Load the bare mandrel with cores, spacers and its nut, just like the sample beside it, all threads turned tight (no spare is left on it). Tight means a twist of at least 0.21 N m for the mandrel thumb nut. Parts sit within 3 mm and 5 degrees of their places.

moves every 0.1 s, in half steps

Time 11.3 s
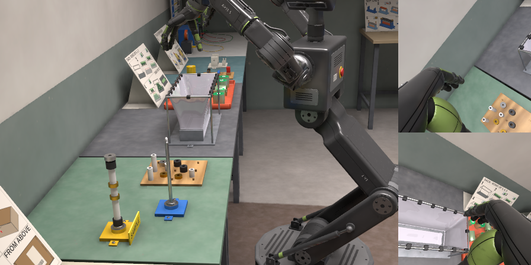C521 R515574764500600500412499547096t515488623i521606624m504606625r487607622l472604602e585551808 L484576656499600501588501452096t515512623i521394624m504394625r487393622l472396602e552573608

R502498501 L502498501
B500501501
B500504503
B500509505
B500514508
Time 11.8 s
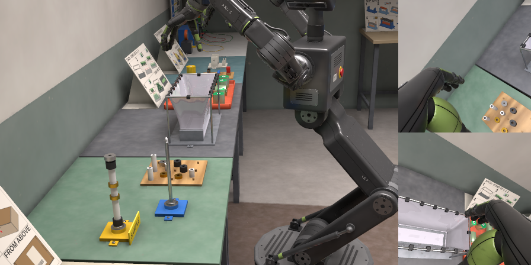C521 R514574763500600500411500546096t515488623i521606624m504606625r487607622l472604602e584551806 L484575654499600500588501453096t515512623i521394624m504394625r487393622l472396602e552573606

B500518510
L501498498 B500522513
B500526516
B499530518
B499534520
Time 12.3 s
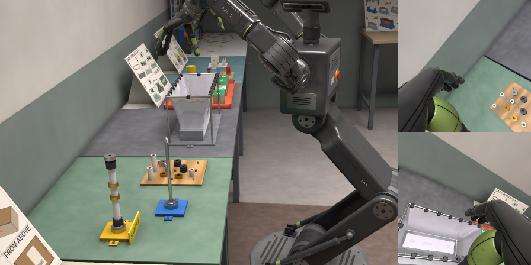C521 R505574743500600500409500541096t515488623i521606624m504606625r487607622l472604602e573551793 L481575633499600500591501458096t515512623i521394624m504394625r487393622l472396602e552573592

B499537522
B499541525
B499544527
B499547528
B499550529
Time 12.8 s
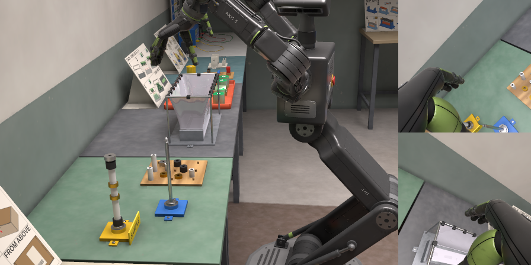C521 R492574711500600500405500532096t515488623i521606624m504606625r487607622l472604602e556551769 L480575599499600500595501468096t515512623i521394624m504394625r487393622l472396602e555573566

B499553531
B499554533
B498556534
B498558535
R505498503 B498560535
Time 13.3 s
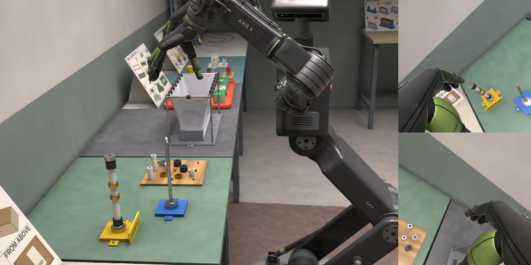C521 R481574668500600500402500519096t515488623i521606624m504606625r487607622l472604602e538551734 L483575556499600500598501480096t515512623i521394624m504394625r487393622l472396602e562573533

B499561536
B498561537
B498561537
B498561537
B498561537
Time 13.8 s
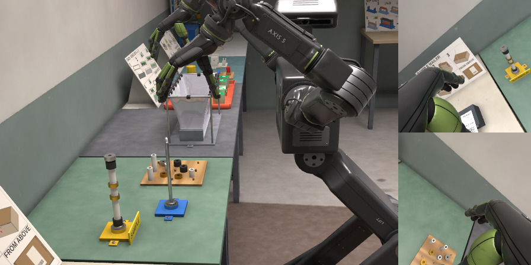C521 R476575625500600500400500507096t515488623i521606624m504606625r487607622l472604602e523551694 L492575513499600500600501492096t515512623i521394624m504394625r487393622l472396602e574573498

B498560536
B498560535
B499559535
B499557535
B498555534
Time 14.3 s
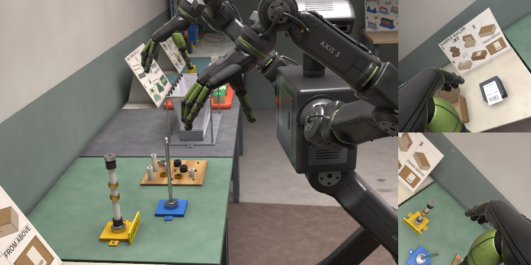C521 R476575574500600500400500492096t515488623i521606624m504606625r487607622l472604602e513551653 L509576466499600500600501507096t515512623i521394624m504394625r487393622l472396602e591573466

B498554532
B499551530
B499548529
B499545527
B499541524
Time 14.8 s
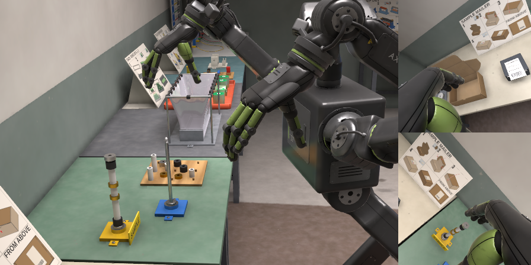C521 R482574537499600500402500481096t515488623i521606624m504606625r487607622l472604602e510551618 L526576433499600500598501518096t515512623i521394624m504394625r487393622l472396602e608573441

B499538523
B500535521
B500531519
B500527516
B500523513
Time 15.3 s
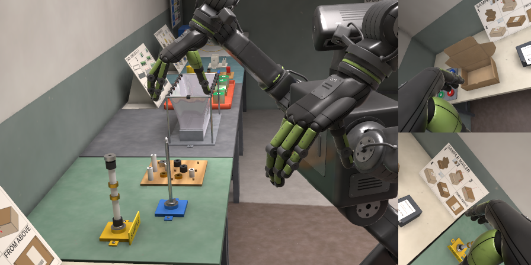C521 R488574512499600500403500474096t515488623i521606624m504606625r487607622l472604602e509551595 L539576412499600500597501525096t515512623i521394624m504394625r487393622l472396602e621573425

B500519511
B499514509
B500510506
B500505503
hold
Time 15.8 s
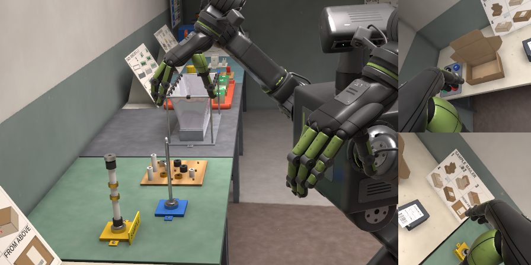C521 R490574505499600500404499472096t515488623i521606624m504606625r487607622l472604602e510551586 L544575405499600500596501527096t515512623i521394624m504394625r487393622l472396602e626573419

hold
hold
hold
hold
Rm500499500
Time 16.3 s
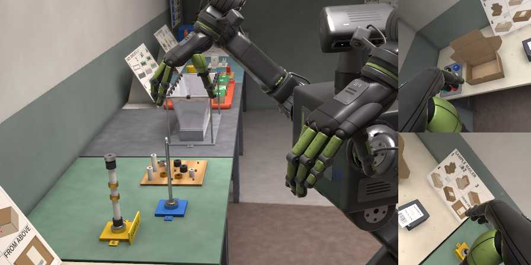C521 R490574505499600500404500472096t515488623i521606624m504606625r487607622l472604602e510551585 L544575405499600500596501527096t515512623i521394624m504394625r487393622l472396602e626573419

Ri498500500m500488501r500494501l500499500
Ri496500500m500457488r500467498l502482507
Ri495500500m502442464r502439474l505451500
Rm502457455r502445453l507438474
Ri498500500m502481466r504470452l505457454
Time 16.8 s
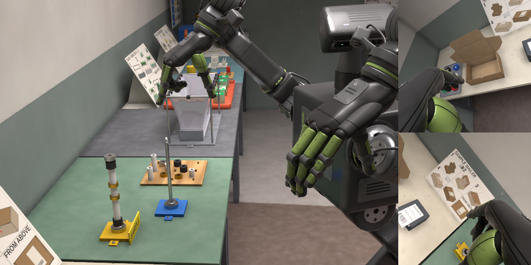C521 R490574505499600500404499472072t515488623i516604624m506546586r490542586l477544591e510551585 L544575406499600500596501527096t515512623i521394624m504394625r487393622l472396602e626573419

Rr502495472
Rm500498493r500499489l501500481
Rm500500495r500500495l501501493
R499504516t500510501i500490501
R497514541497504498500t500512501i500489501
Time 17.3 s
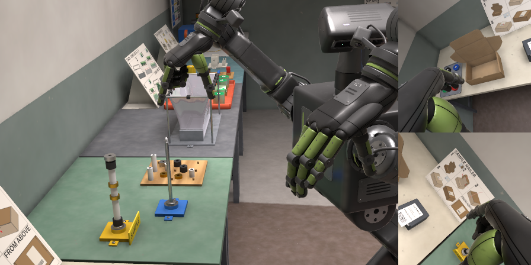C521 R490575507499600500404499472063t515493624i515599625m506544574r490540566l479539560e510551586 L544576405499600500596501527096t515512623i521394624m504394625r487393622l472396602e626573419

R495526568494506498500t500514501i500487501
R492534590494508498500t500512500i500487500
R492540602492508497500t500513500i500487500
R494542603492508497500t500513500i500488500e498534603
R495542601492510497500t500512500i500495500
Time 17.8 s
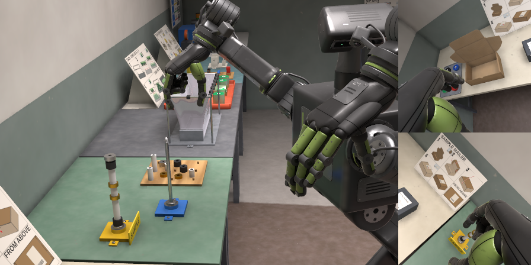C521 R488586531500600492402499480033t515513624i516580625m506544574r490540566l479539560e507559611 L544575406499600500596501527096t515512623i521394624m504394625r487393622l472396602e626573419

R495540601492510497500t500503500i500495500
R492542602495508497500t500502500i500495500
R493542604495508497500t500502500
R493542604492510497500t500502500
R493542604491510499500t501511498i501490498m500500498r500500498l500500498e548566595
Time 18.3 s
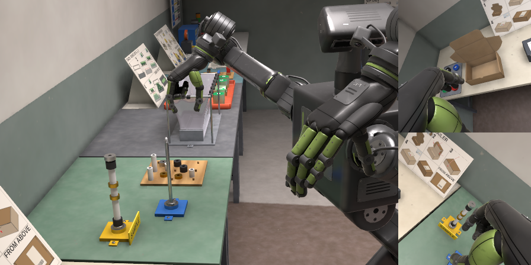C521 R487598558501599485401499489026t515518624i516574625m506544574r490540566l479539560e512575638 L544575406499600500596501527096t515512623i521394624m504394625r487393622l472396602e626573419

R493542604494510498500t500502500i500498500m500499500r500500499l500500499
R493542604494508498500t500499500i499502500m500500501r500500501l500499500
R492542602494508498500i499505501r500500501l500500501
R492542602493510500500
R492542602491510499500
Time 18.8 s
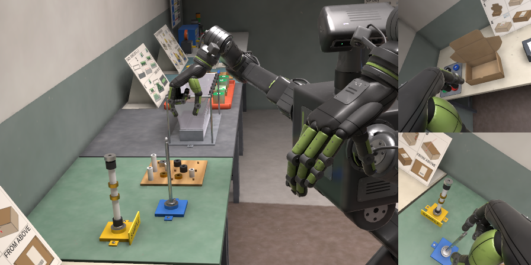C521 R485608583500598478400499497025t515519624i515574625m506544574r490540566l479539560e531596660 L544575406499600500596501527096t515512623i521394624m504394625r487393622l472396602e626573419

R492542602493508500500
R492542602493508500500
R493542600494510498500e586568522
R492544602493510500500e579566510
R490544601493510500500
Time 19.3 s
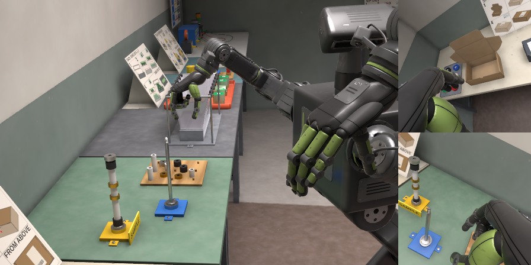C521 R483621613498595470400500506025t515519624i515574625m506544574r490540566l479539560e556616668 L544575406499600500596501527096t515512623i521394624m504394625r487393622l472396602e626573419

R490542601493510500500
R490542601493510500500
R492544602493510500500e555536492
R493544600493510500500e544534490
R490544601492510502500e534526491
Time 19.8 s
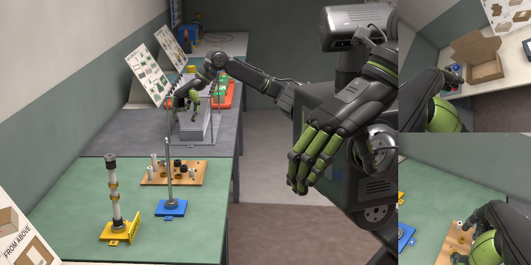C521 R482632638495593464401500514025t515519624i515574625m506544574r490540566l479539560e572626666 L544575406499600500596501527096t515512623i521394624m504394625r487393622l472396602e626573419

R491544599494508501500e526520493
R491542599494508501500e518514495
R491542599493510503500e508512495
R493538588494510501500e502510497
R495528568496508500500
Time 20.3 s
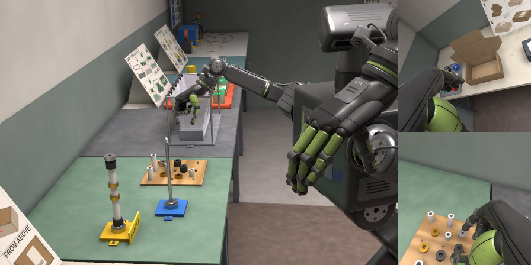C521 R480644667491590458403500522025t515519624i515574625m506544574r490540566l479539560e576630665 L544575406499600500596501527096t515512623i521394624m504394625r487393622l472396602e626573419

R495518542497504501500
R496508517
hold
hold
hold
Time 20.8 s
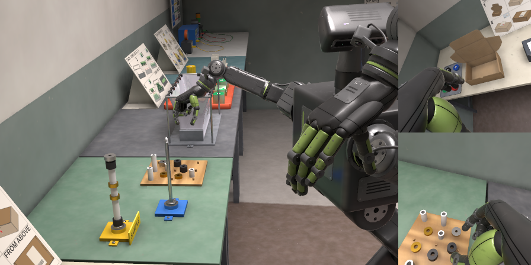C521 R480646670490590457403500523025t515519624i515574625m506544574r490540566l479539560e575630665 L544575406499600500596501527096t515512623i521394624m504394625r487393622l472396602e626573419

hold
R497498498
R495498497
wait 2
R498498499
hold
R498504496500496500500
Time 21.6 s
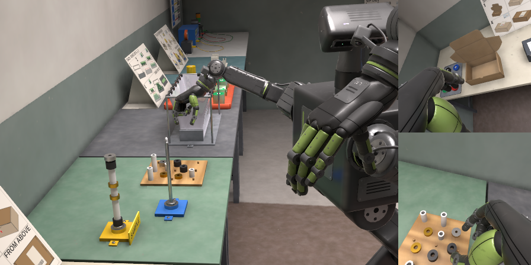C521 R480646670490590457403500523025t515519624i515574625m506544574r490540566l479539560e575630665 L544575406499600500596501527096t515512623i521394624m504394625r487393622l472396602e626573419

R494514491503488499500
R489524488503478499500
R486534484503470499500
R487540482503466499500
R487542482504464500500
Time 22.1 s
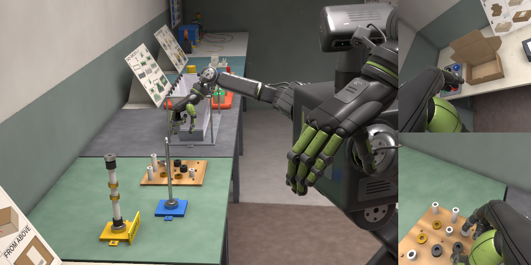C521 R478653667500591458400500502025t515519624i515574625m506544574r490540566l479539560e570629666 L544575406499600500596501527096t515512623i521394624m504394625r487393622l472396602e626573419

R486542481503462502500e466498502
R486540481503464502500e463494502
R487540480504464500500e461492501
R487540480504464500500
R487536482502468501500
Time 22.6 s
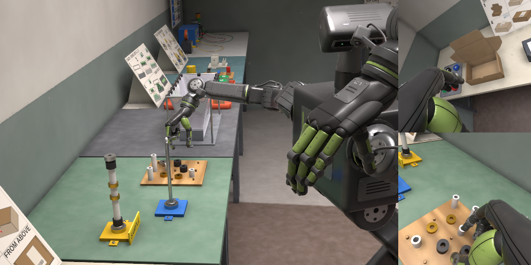C521 R474666662514592464407500464025t515519624i515574625m506544574r490540566l479539560e560626666 L544575406499600500596501527096t515512623i521394624m504394625r487393622l472396602e626573419

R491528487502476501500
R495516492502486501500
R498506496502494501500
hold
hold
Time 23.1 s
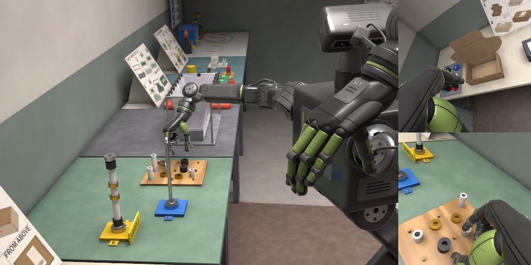C521 R474669661517593466410500456025t515519624i515574625m506544574r490540566l479539560e556624666 L544575406499600500596501527096t515512623i521394624m504394625r487393622l472396602e626573419

hold
hold
hold
R506516483
R512534470
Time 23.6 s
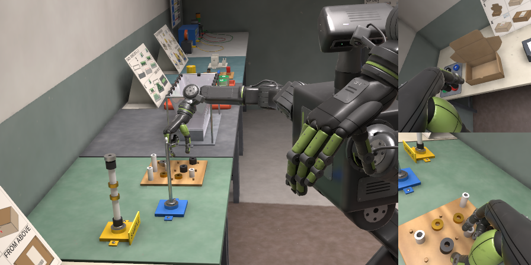C521 R474672658517593466410500456025t515519624i515574625m506544574r490540566l479539560e557625666 L544575406499600500596501527096t515512623i521394624m504394625r487393622l472396602e626573419

R514544471
R510546478
R503542488
R500534496
R498518499
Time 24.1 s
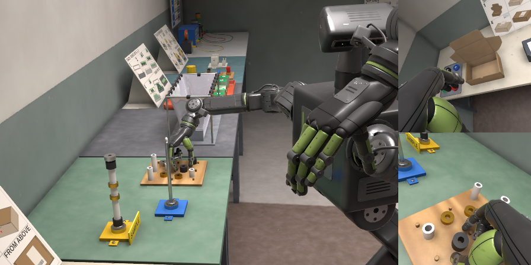C521 R476683655517593466410500456025t515519624i515574625m506544574r490540566l479539560e560628666 L544575406499600500596501527096t515512623i521394624m504394625r487393622l472396602e626573419

hold
hold
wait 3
R501498498
hold
R500500500
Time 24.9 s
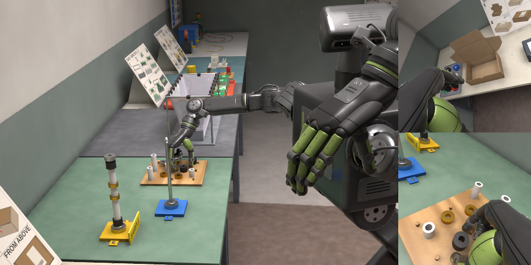C521 R476683655517593466410500456025t515519624i515574625m506544574r490540566l479539560e560629666 L544575406499600500596501527096t515512623i521394624m504394625r487393622l472396602e626573419

hold
R498498499
Rt500506500i500494500
Rt500512500i500488500
Rt500506500i500493500
Rt500506499i500494499m500500499r500500499l500500499
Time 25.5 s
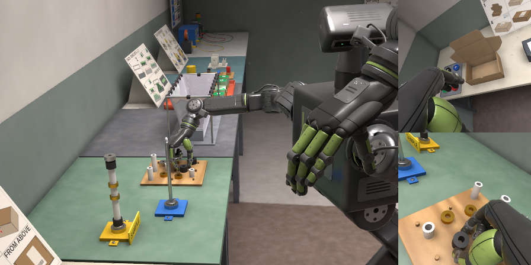C521 R476683655517593466410500456014t515527624i515567626m506544574r490540566l479539560e560628666 L544575406499600500596501527096t515512623i521394624m504394625r487393622l472396602e626573419

Rt501512497i502488496m500500497r500500497l500500497
Rt502520494i503481493l501500497
R498496499t502520494m500500497r500500497
R498476499t502521494i503481494m500500497r500500497l501501498
R499452497i502482494m500500497l501501498e506498502
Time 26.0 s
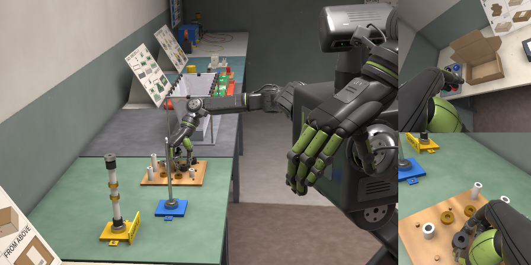C521 R476681655516593466410500456011t515528624i516564625m506544570r490540562l479540556e560628666 L544575406499600500596501527096t515512623i521394624m504394625r487393622l472396602e626573419

R499426490500504500500m500500497r500500497l500500498e511496502
R499410480501510498500i502481493m500500497r500500497l500500498e515494502
R498406463501520498500e522496502
R497406448498530499500m500500497r500501498l500501498e528500501
R497408441500534500500e523498501
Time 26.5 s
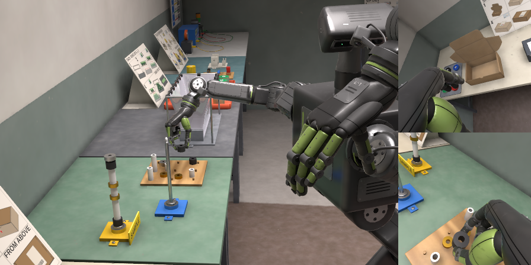C521 R476658647511593464405500469011t515529624i516565625m506544566r490540558l479540553e565627666 L544575406499600500596501527096t515512623i521394624m504394625r487393622l472396602e626573419

R497412438500536500500m500500497r500501498l500501498e513494501
R496414436498536499500e501490503
R494414435498536499500e488484504
R495416430499536497500m500501499r499502499e475476505
R495422423498534499500e463470505
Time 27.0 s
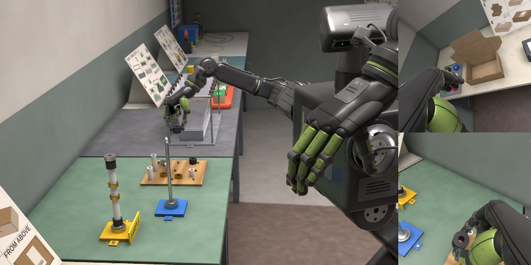C521 R475634630499593463400500503011t515529624i516565625m506544563r490541556l478541551e564624667 L544575406499600500596501527096t515512623i521394624m504394625r487393622l472396602e626573419

R496434414500528500500e453464503
R494446406500524500500e442456501
R493462400498518499500e434448496
R493476400498512499500e432448492
R494488420
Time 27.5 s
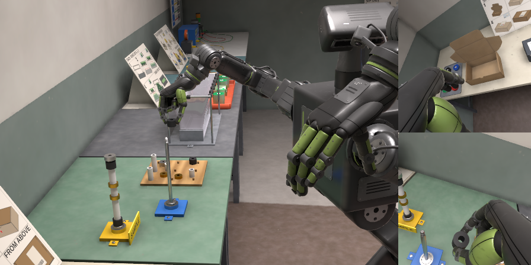C521 R473622605491593464403500522011t515529624i516565625m506545562r490542556l478541551e549612667 L544575406499600500596501527096t515512623i521394624m504394625r487393622l472396602e626573419

R496496443498502499500
R498500470
hold
hold
hold
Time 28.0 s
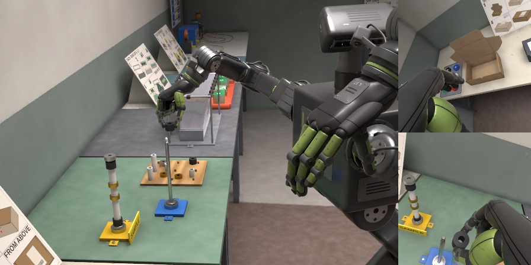C521 R473622597491593463403500523011t515529624i516565625m506545562r490542556l478541551e543608666 L544575406499600500596501527096t515512623i521394624m504394625r487393622l472396602e626573419

hold
hold
R497498501
hold
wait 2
R494502487
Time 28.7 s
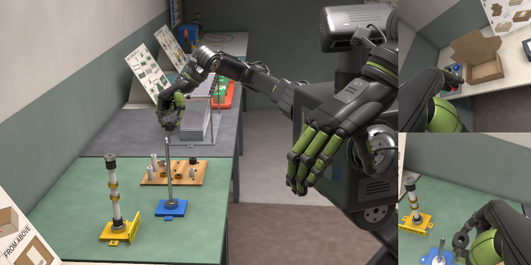C521 R472621597491593463403500523011t515529624i516565625m506545562r490542556l478541551e543608666 L544575406499600500596501527096t515512623i521394624m504394625r487393622l472396602e626573419

R489504472
R489506465
R490506467
R492506479
R495510492
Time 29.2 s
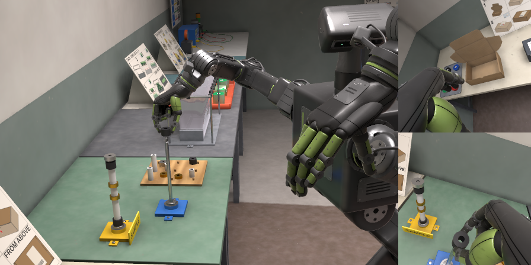C521 R470623590492593463403500523011t515529624i516565625m506545562r490542556l478541551e537603663 L544575406499600500596501527096t515512623i521394624m504394625r487393622l472396602e626573419

R500516500
R502522501
R500526500
R499530502
R499544502
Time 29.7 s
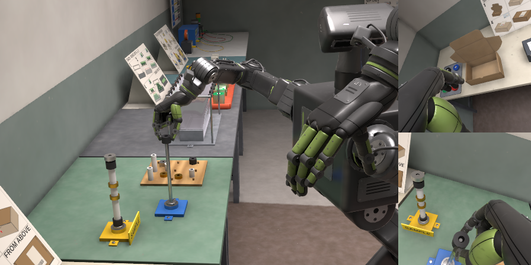C521 R470629590491593463403500523011t515529624i516565625m506545562r490542556l478541551e539605664 L544575406499600500596501527096t515512623i521394624m504394625r487393622l472396602e626573419

R500562500
R499578502500502500500
R499592502
R499596502
R501598503499500502500
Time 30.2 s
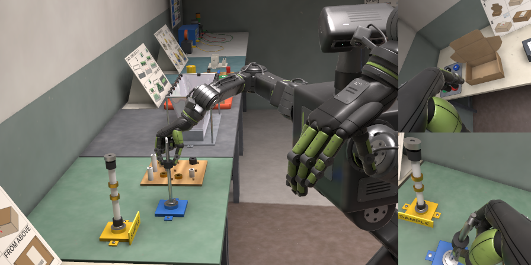C521 R470649590492593463403501524011t516529624i516565625m506545562r490542556l478541551e542608665 L544575406499600500596501527096t515512623i521394624m504394625r487393622l472396602e626573419

R501598503
R501594503
R501582503
R501568503
R499546502
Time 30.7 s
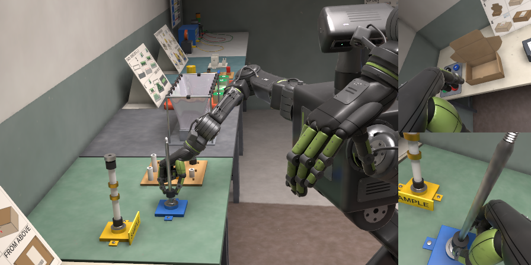C521 R470675590491592462403500523011t516529624i516565625m506545562r490542556l478541551e538609664 L544575406499600500596501527096t515512623i521394624m504394625r487393622l472396602e626573419

R499526502
R501510503
R501504503
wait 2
R498502503t501515495i502486496
R498500503t500505499i500495499
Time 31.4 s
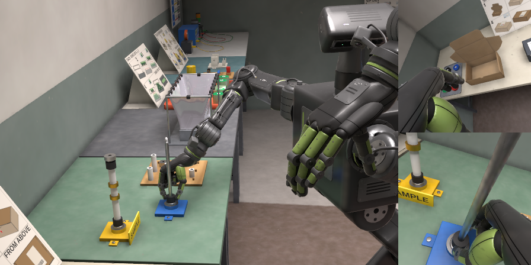C521 R470678590491592462403500523011t517529624i516565625m506545562r490542556l478541551e537609663 L544575406499600500596501527096t515512623i521394624m504394625r487393622l472396602e626573419

Rt500499500i500501500
R500498504t500497500i500503500
R505490522t500495500i500505500
R506480542t499492500i500507500m500499505r500500503l500500503
R501472550t499494500i500504500m500498507r500499504l500499503
R489468547t499497500m500499508r500498507l501498506
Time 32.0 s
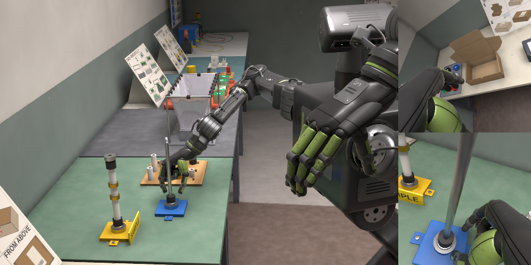C521 R471674597491592463403500524023t516521624i516573625m506544567r490542559l478541553e546610666 L544575406499600500596501527096t515512623i521394624m504394625r487393622l472396602e626573419

R458462535498500499500i499500500m500500506r500500504
R433456523498502499500t499500500m500500504r500500503l500500503
R427460532500504500500m500500503r500500502l500500502 L496500500
R437466554499508502500r500500502
R458478580497514501500r500500502
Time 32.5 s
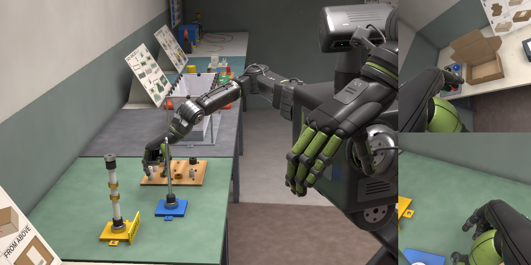C521 R456664608490592462404500527023t515520624i515573625m506543574r490541564l478539558e545609666 L544575406499600500596501527096t515512623i521394624m504394625r487393622l472396602e626573419

R479490600497518501500l501500501e538512508
R493500607499518502500r500499501e550520508
R499502609499518502500e547514509
R499504609499518502500e543506506
R502508608497518501500e537506505
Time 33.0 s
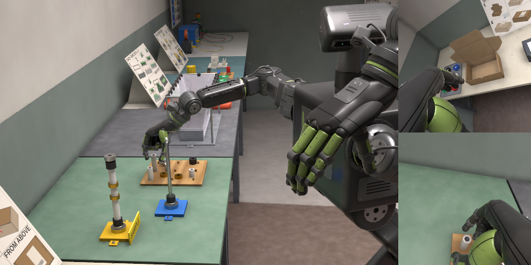C521 R454664634484591462409500541023t515520624i515573625m506543574r490540566l479539559e557612668 L544575406499600500596501527096t515512623i521394624m504394625r487393622l472396602e626573419

R500502607498520503500e531504503
R501502603499518502500e525506502
R501502584500514500500
R498502558500510500500
R498502529500506500500
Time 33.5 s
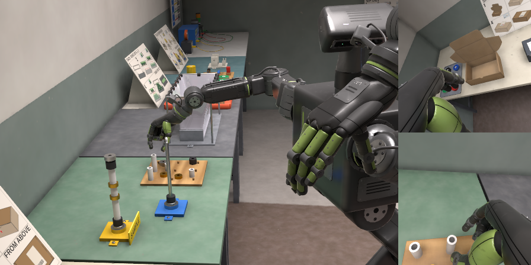C521 R454665661477590463416500555023t515520624i515573625m506543574r490540566l479539559e562613668 L544575406499600500596501527096t515512623i521394624m504394625r487393622l472396602e626573419

hold
R500498500
hold
hold
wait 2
R498500496
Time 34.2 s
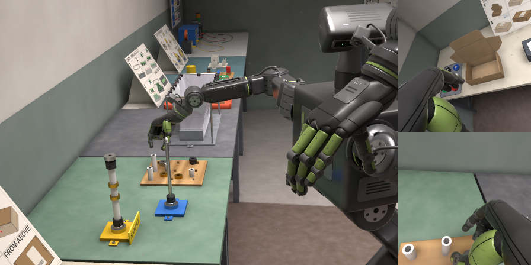C521 R454665662476590464417500555023t515520624i515573625m506543574r490540566l479539559e562613668 L544575406499600500596501527096t515512623i521394624m504394625r487393622l472396602e626573419

hold
hold
hold
R493516486t500502500i500498500
R484534473t500509499i501492499m500500499r500500499l500500499
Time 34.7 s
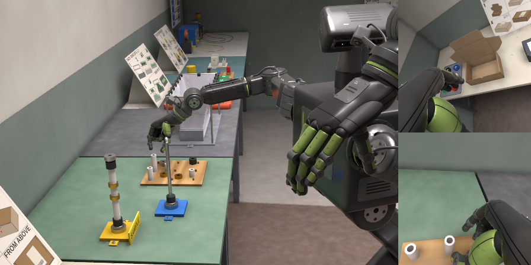C521 R453667660476590464417500555022t515521624i515572625m506543574r490540566l479539559e561613668 L544575406499600500596501527096t515512623i521394624m504394625r487393622l472396602e626573419

R484546473t500503500i500498500m500501500r500500501l500499500
R487548482t500510498i501490498m500500498r500500498l500500499
R492542490t500502500i500498500m500500501r500500501l500500501
R498532496t501508499i501492499m500500498r500500498l500501498
R500518500t500495501i499505501m500500502r500500501l500500501
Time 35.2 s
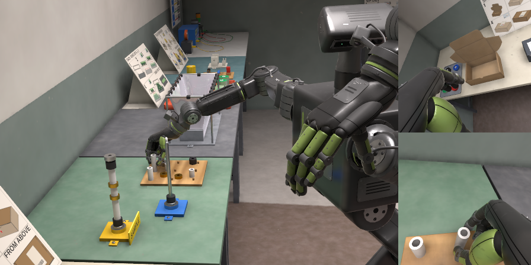C521 R451678657476590463417501555010t515529623i516565624m506543573r490540565l479539559e555611668 L544575406499600500596501527096t515512623i521394624m504394625r487393622l472396602e626573419

R500504500i499505501
Rt499493501
hold
Rt500506500i500495500
Rt500503500i500496500
